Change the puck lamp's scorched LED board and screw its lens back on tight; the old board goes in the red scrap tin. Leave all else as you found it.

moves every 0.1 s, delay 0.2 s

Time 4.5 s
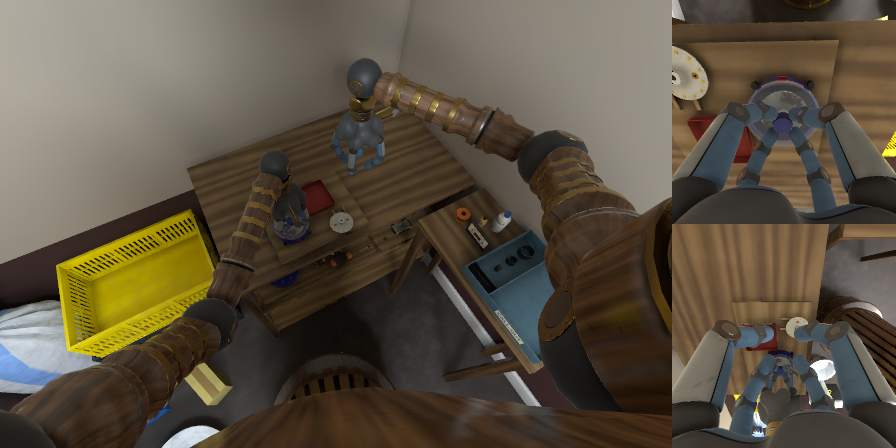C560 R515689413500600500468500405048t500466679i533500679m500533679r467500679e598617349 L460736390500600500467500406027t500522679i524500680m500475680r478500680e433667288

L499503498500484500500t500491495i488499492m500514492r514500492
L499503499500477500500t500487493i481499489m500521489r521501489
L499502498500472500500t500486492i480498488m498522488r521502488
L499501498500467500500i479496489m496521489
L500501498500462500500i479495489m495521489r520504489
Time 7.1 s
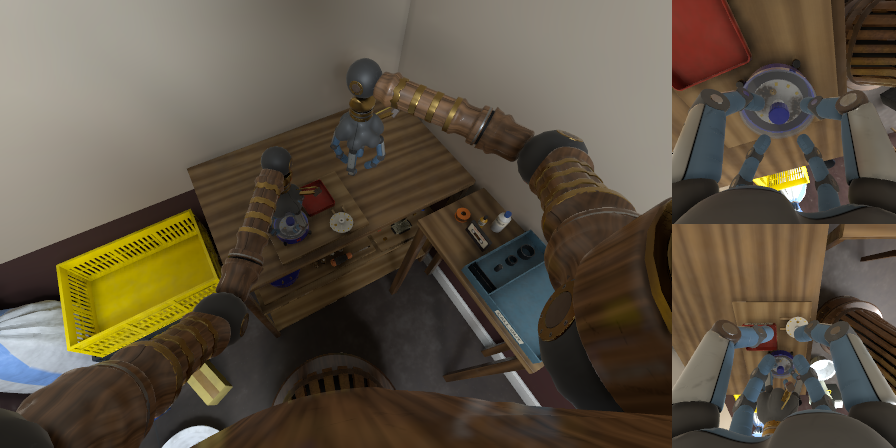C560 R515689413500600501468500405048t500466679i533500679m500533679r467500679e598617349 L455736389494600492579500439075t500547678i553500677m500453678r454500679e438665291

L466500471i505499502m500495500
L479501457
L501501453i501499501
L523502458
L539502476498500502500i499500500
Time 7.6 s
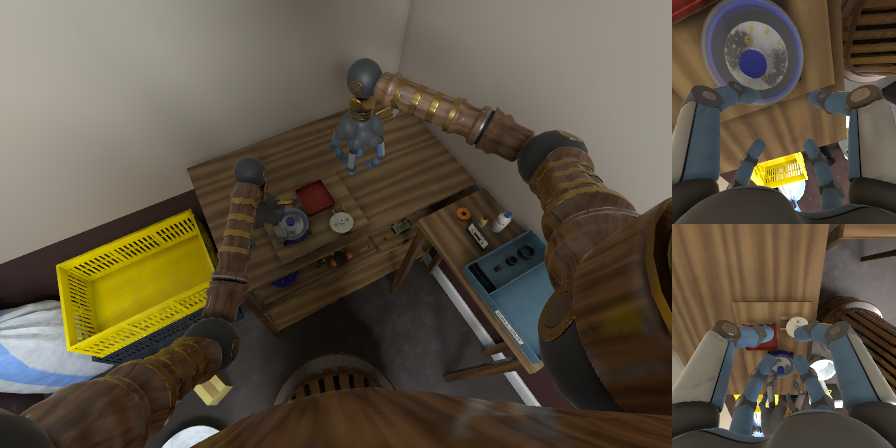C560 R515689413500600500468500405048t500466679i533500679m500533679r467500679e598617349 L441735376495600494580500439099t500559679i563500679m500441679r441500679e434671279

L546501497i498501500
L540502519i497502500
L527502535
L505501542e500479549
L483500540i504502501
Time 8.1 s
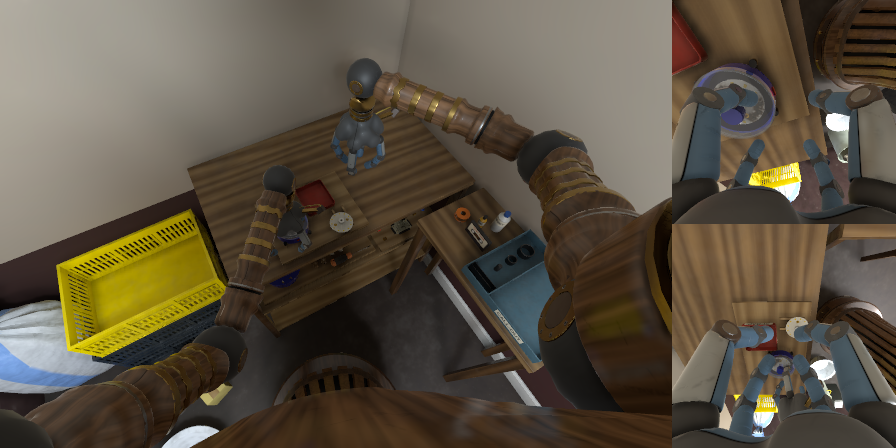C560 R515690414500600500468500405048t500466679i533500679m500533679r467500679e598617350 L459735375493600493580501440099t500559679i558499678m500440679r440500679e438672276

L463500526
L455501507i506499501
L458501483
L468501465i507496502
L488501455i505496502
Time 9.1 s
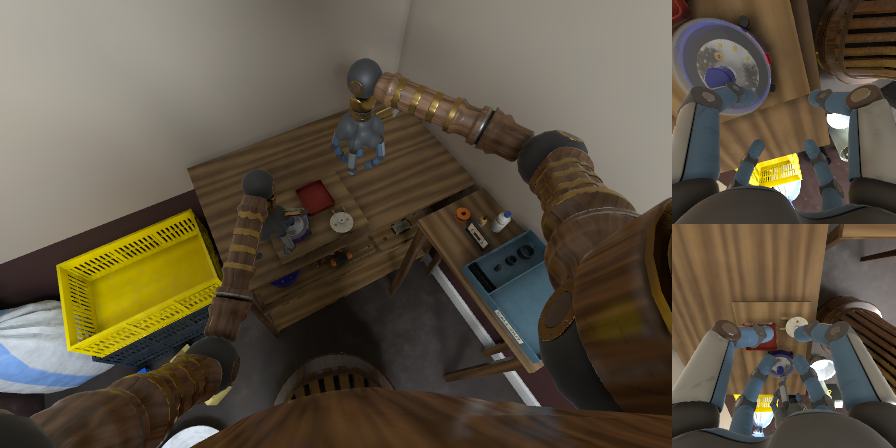C560 R515689414500600501468500405048t500466679i533500679m500533679r467500679e598617350 L449735369494600494580501440099t500559679i564497679m500440679r440500679e434674271

L518501539i499504501
L496501543
L474501534i503503501
L459501519i505500502
L455501496i506499502
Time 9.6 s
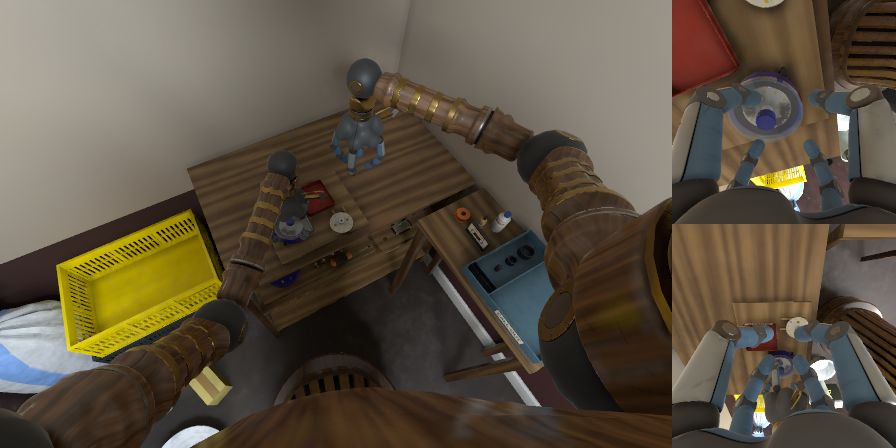C560 R515690413500600500468500405048t500466679i533500679m500533679r467500679e597617349 L458735386493599492580500439099t500559679i556501678m500440679r440500679e438667287

L459501476i508497502
L476501460i507496501
L495502453i505495501
L519502458i502497500
L537502471i500499500
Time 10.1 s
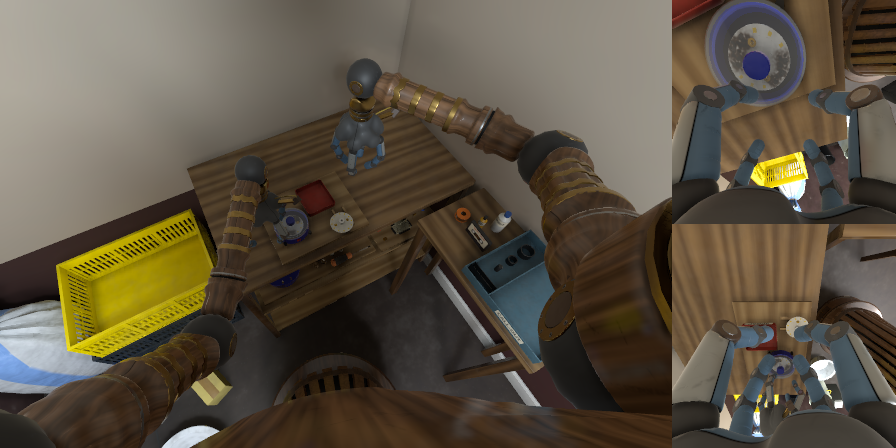C560 R515689413500600500468500405048t500466679i533500679m500533679r467500679e598617349 L441735378495600493579500439100t500559679i563500679m500440679r440500679e433670281

L544502493i499500500
L542502513i497501500
L529502532i497503501
L511501542
L488501540i502504502
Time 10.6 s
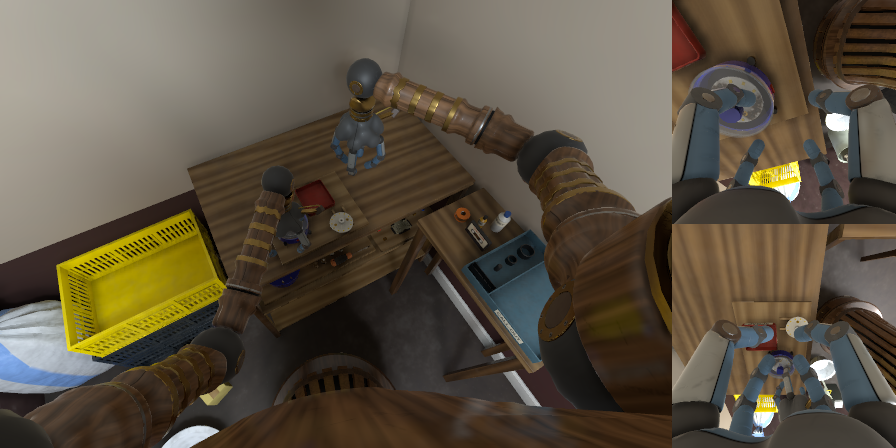C560 R515690414500600501468500405048t500466679i533500679m500533679r467500679e598617350 L459735374493600493580501440100t500559679i560495678m500440679r440500679e437672275

L471500531i505502502
L467498515i506500502
L473495503i508498502
L484496498i507498501
Li501498499
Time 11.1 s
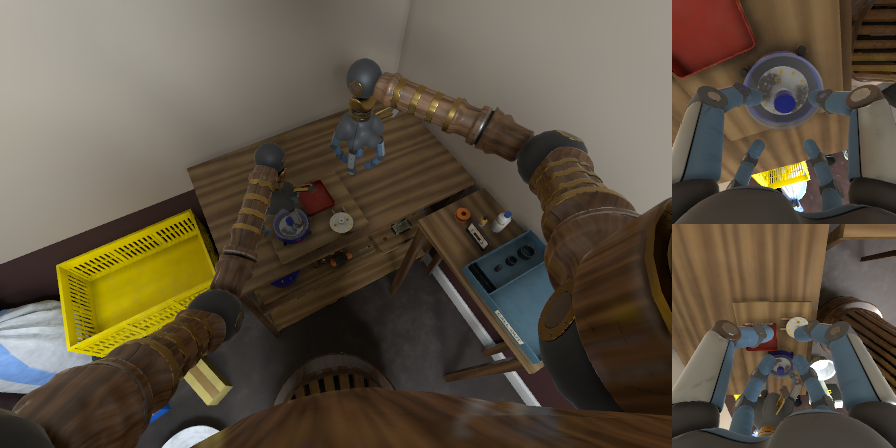C560 R515690413500600500468500405048t500466679i533500679m500533679r467500679e598617349 L450734389494599492580500439100t500559679i559502680m500440679r440500679e436665292

L500499499i498499499
hold
hold
hold
L504500499501500499500t500495500i494500500m500506500r505500500
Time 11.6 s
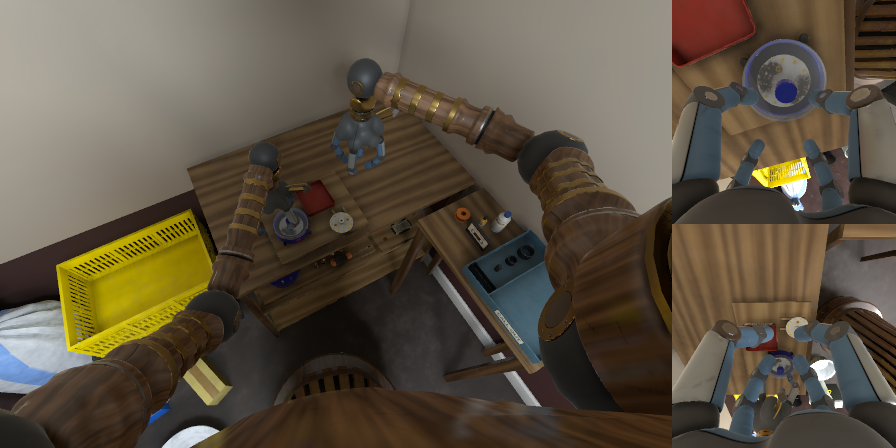C560 R515690413500600500468500405048t500466679i533500679m500533679r467500679e598617349 L448733390493599492580500439100t500559679i561500679m500440679r440500679e434665292

L510501499502500498500t500489500i489500500m500511500r511500500
L515501499502500498500t500488500i487500500m500512500r512500500
L518501500503500498500t500488500i487500500m500512500r512500500
L518501500t500488500i487500500m500512500r512500500
L515501500502500499500t500488500i487500500m500512500r512500500
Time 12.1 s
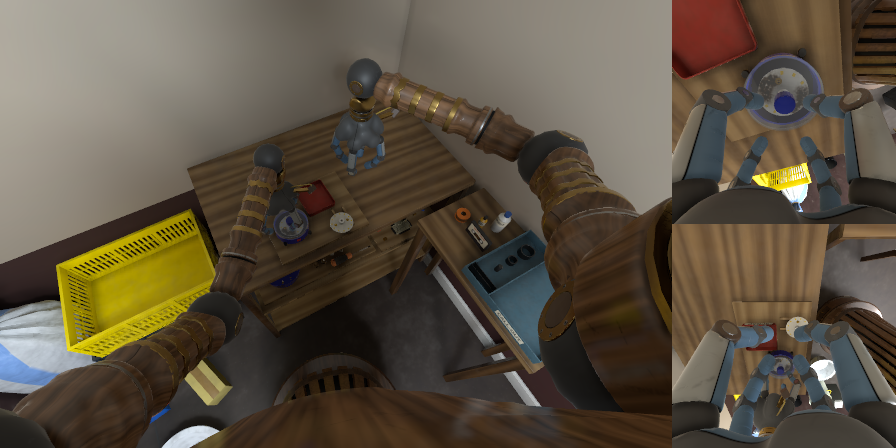C560 R515690413500600500468500405048t500466679i533500679m500533679r467500679e598617349 L453734390496600494580500439078t500548679i550500679m500451679r451500679e436665291

L510501500503500498500t500488500i487500499m500512500r512500500
L505501499503500498500t500488500i486500499m500513500r512500500
L501500498502500498500t500488500i487500500m500513500r512500500
L500500498502499498500t500488500i488500500m500513500r513500500
L499500498502492499500t500495500
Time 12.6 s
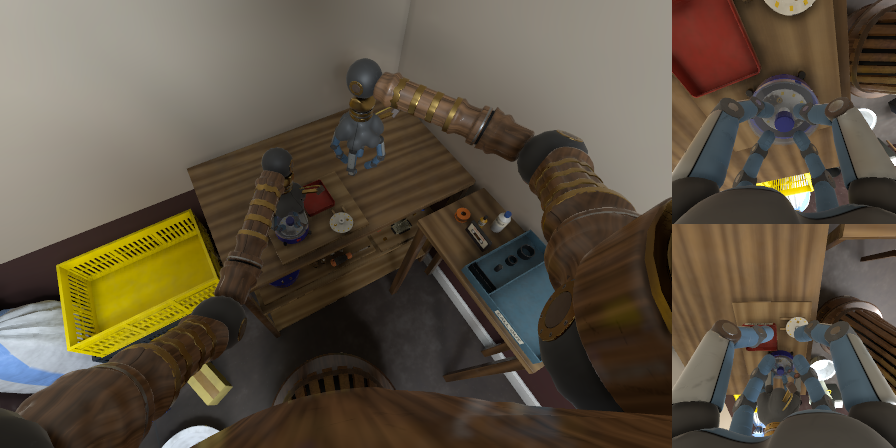C560 R515690413500600500468500405048t500466679i533500679m500533679r467500679e598617349 L460735390498600499580500439042t500530679i530500679m500468679r468500679e437666289

L499500499501483499500t500496498i494500497m500507497r506500497
L499500499500469499500t500492495i488500493m500512493r511500493
L499500499500457500500t500487492i481499488m499518488r517500489e503498504
L499499499500452500500m499518489
L499498499500451500500
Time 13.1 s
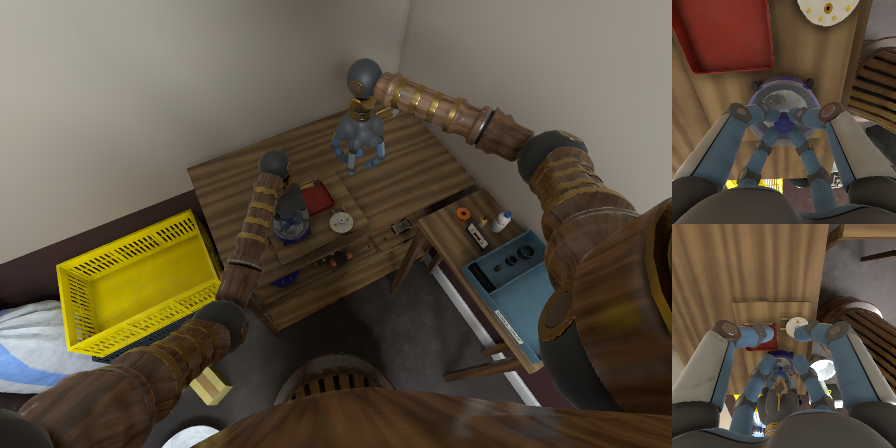C560 R515690413500600500468500405048t500466679i533500679m500533679r467500679e598617349 L460736390501600500596500472025t500522678i522501678m501478679r478500678e438667287

L499498498500458500500i483499491
L500498498500468500500
L500498499500481500500r515501492
L499497499
L499496499
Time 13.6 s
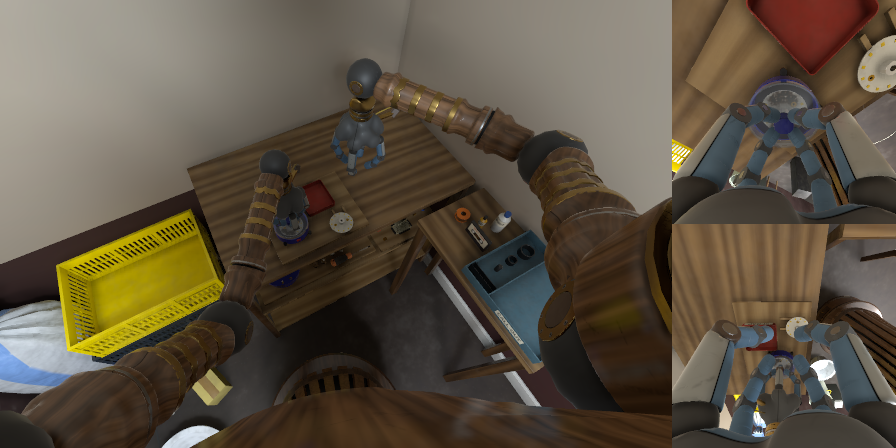C560 R515690413500600501468500405048t500466679i533500679m500533679r467500679e598617349 L460735390500600500589500546024t500521678i522500678m500478678r478500677e441667287

L499495498t500492496i489499494m500511494r510501495
Lr509501495
hold
hold
L499493499
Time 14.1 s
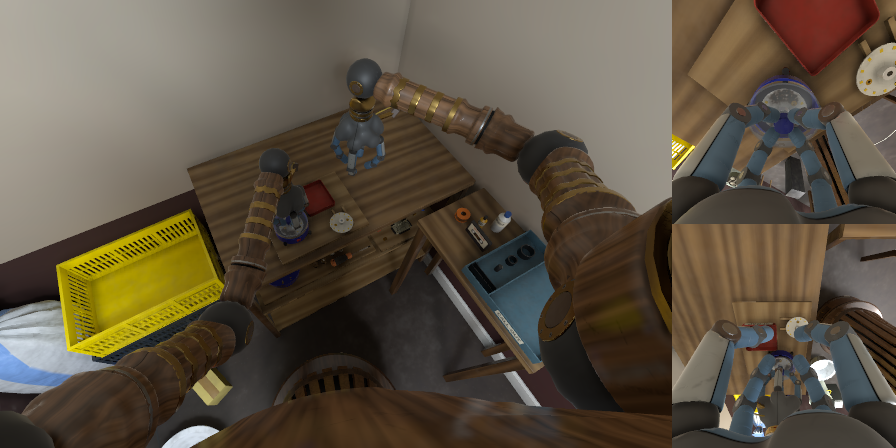C560 R515690413500600500468500405048t500466679i533500679m500533679r467500679e598617349 L460734390500600500588500548025t500522678i522500678m500478678r478501677e441667286

R498499498 L499487499
R494502496 L496482501
R488506493 L490480504
R477513488 L478482511t500491495i487500493m500514493r512500494
R467520485e476508506 L468488518t500490494i485500492m500516492r513500493
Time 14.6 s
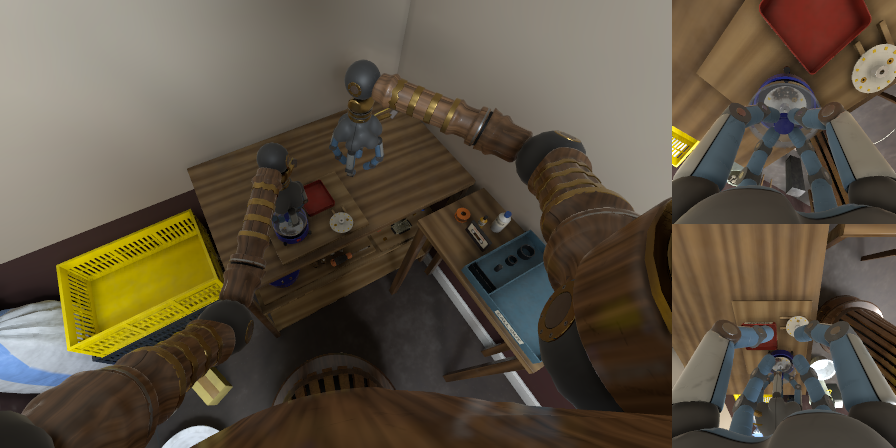C560 R513691412500600500468500405048t500466679i533500679m500533679r467500679e597618349 L458728391500600500588500548025t500522678i522500678m500477678r478501677e441667287

R461524482 L461494522t500488494i483500491m500518491r515500492
R458525481 L458497524
R458526479 L458499524
R458525479500500500500 L458498524
R459525480 L458498523
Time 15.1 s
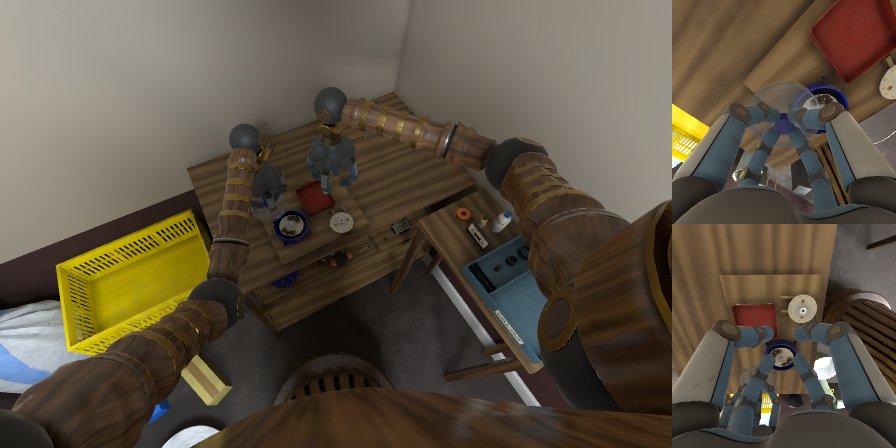C560 R494703404500600500468500405048t500466679i533500679m500533679r467500679e585623351 L440724403501600499588500548024t500521678i521500677m500478678r478501677e437662297

R458526480 L459498523
R459527480e462509500 L462498521
R460528480 L467498518
R465529483 L476498513
R471528486 L486498507
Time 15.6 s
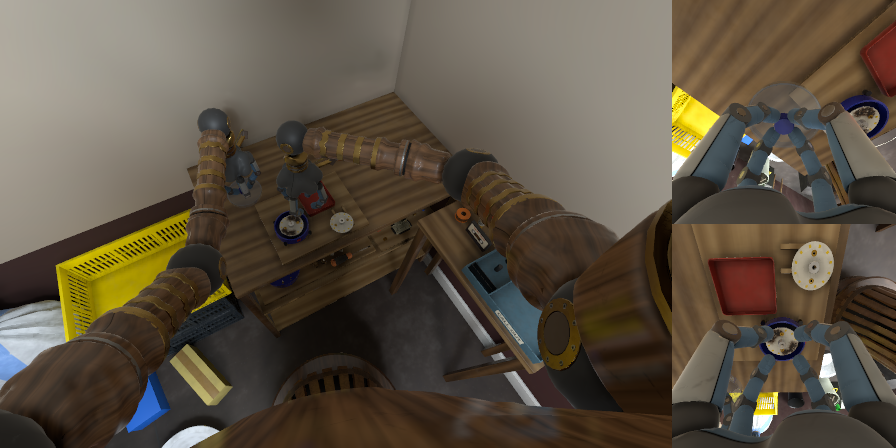C560 R471719394501600500468500405048t500466679i533500679m500533679r467500679e566630351 L418724417501600499588500548024t500521678i521500677m500478678r478500677e429651311

R483522490 L495498502
R494514495 Lt500490495i486500493m501515492r512501495
R499507498 Lt500492496i489500495m501512494r509501496
hold
hold
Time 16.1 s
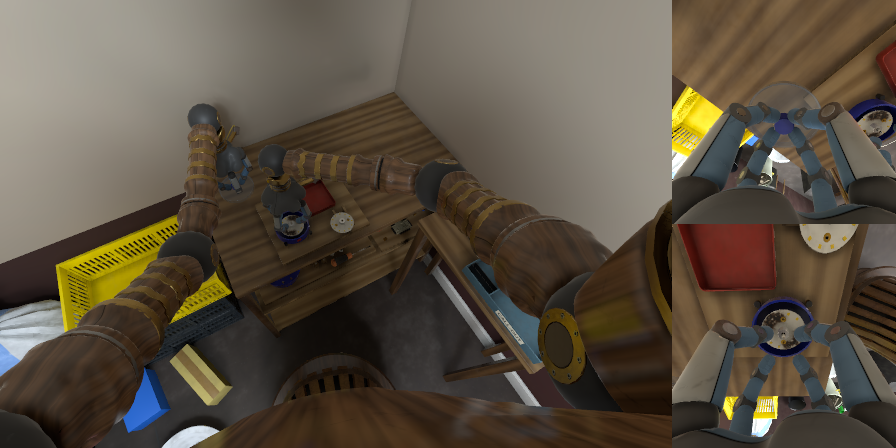C560 R460731389501600500468500405048t500466679i533500679m500533679r467500679e553635348 L413724420501600500588499548024t500521678i522500678m500478678r478501677e426646316

Li489500494
hold
hold
R501499499
R502499499
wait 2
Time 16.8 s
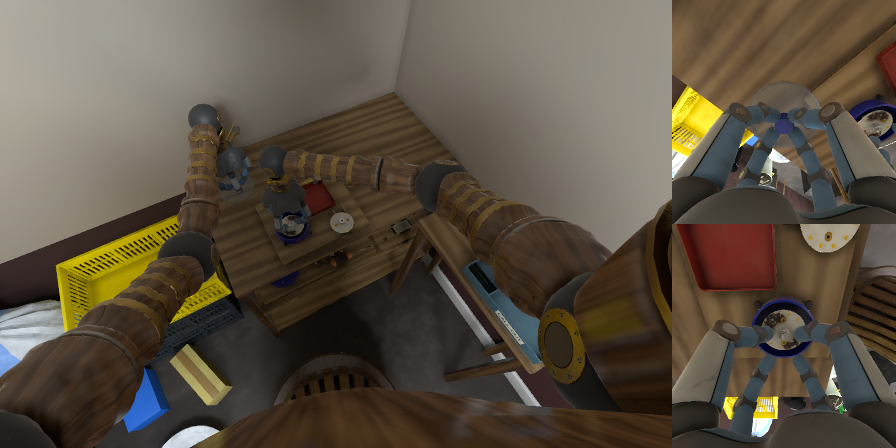C560 R460731389500600500468500405048t500466679i533500679m500533679r467500679e553635348 L413724420500600500588500548024t500522678i522501678m500478678r478501678e426647316

hold
R501506500t500506500i495500500m500495500r505500500 L501498499
R501513500
R500517499t500506500i495500500m500495500r505500500
R500518500t500506500i495500500m500495500r505500500
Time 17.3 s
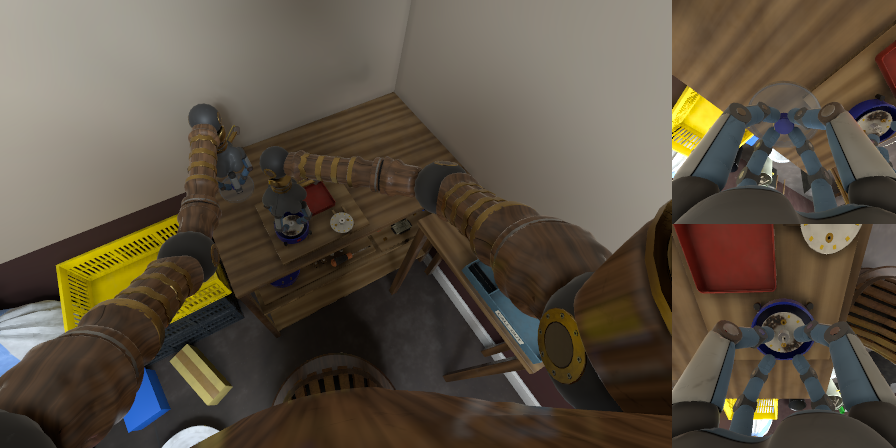C560 R460734390500600500468500405043t500469679i532500679m500532679r468500679e553636348 L413724420500600500588500548024t500522678i522501678m500478678r478501678e426647316

R500514499500499500500t500505500i495500500m500495500r505500500
R501508498t500506500i495500500m500495500r505500500
R501503499t500506500i495500500m500495500r505500500 L501499498
Rt500506500i495500500m500495500r505500500
Rt500506500i495500500m500495500r505500500
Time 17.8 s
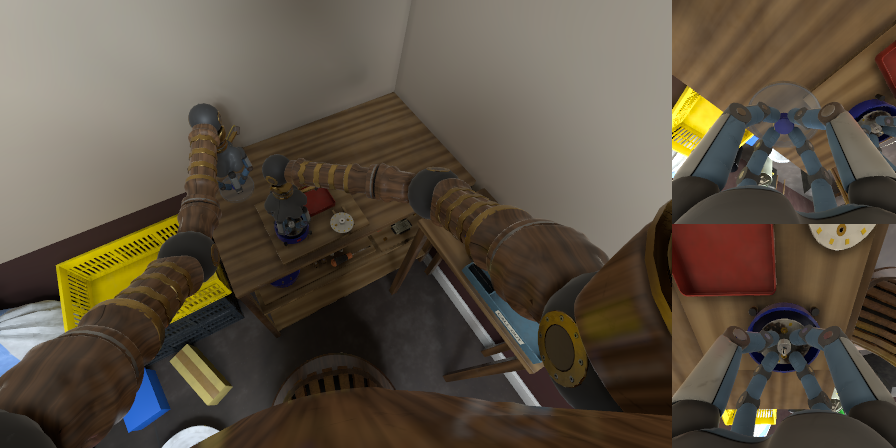C560 R461741390500600499469500405027t500478679i524500679m500524679r476500679e550638346 L413724420500600500588500548024t500522678i522501678m500478678r478501678e426647316

Rt500506500i494500500m500494500r506500500
Rt500506500i494500500m500494500r506500500
Rt500500499i494500499m500499499r506500499
Rt500504498i496500498m500495498r503500498
Rt500507496i492500495m500491495r507500495
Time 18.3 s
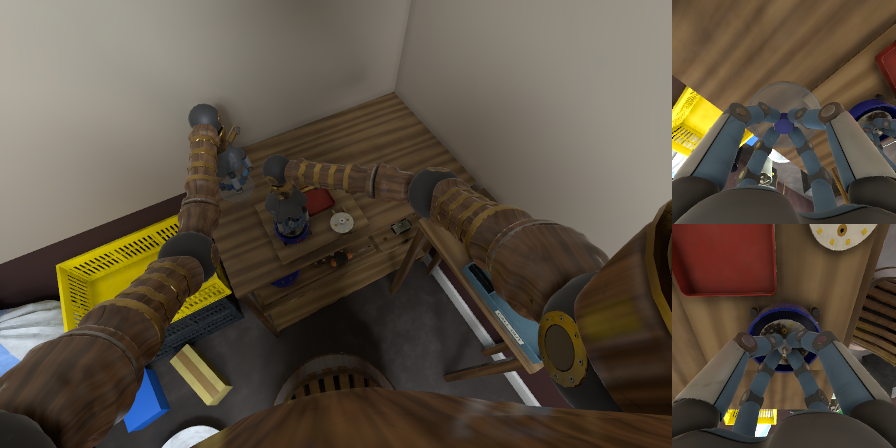C560 R460741390500600500469500405016t500484681i518500680m500519681r482500680e550638346 L413724420500600500588500548024t500522678i522501678m500478678r478501678e426647316

Rt500511495i488500493m500487493r511500493
Rt500511494i487500493m500486492r513500493 Lt500491495i489499494m500512494r508501496
hold
Rr512500494
R500498498
R500494498
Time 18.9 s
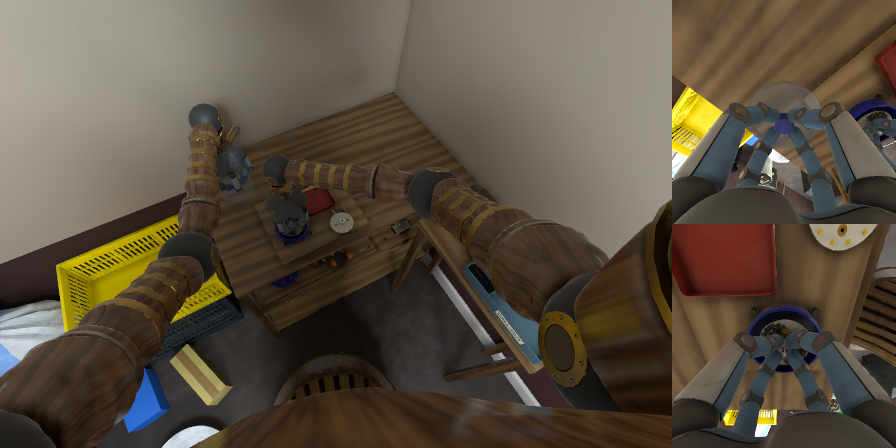C560 R460741390500600500469500405014t500485679i517500679m500518679r483500679e550638346 L413724420500600500588500548024t500521678i522500678m500478678r477501678e426647315

R501488498e501494505
R501479498e504491507
R501474499e504491508
R502476502500500500500
R504482506
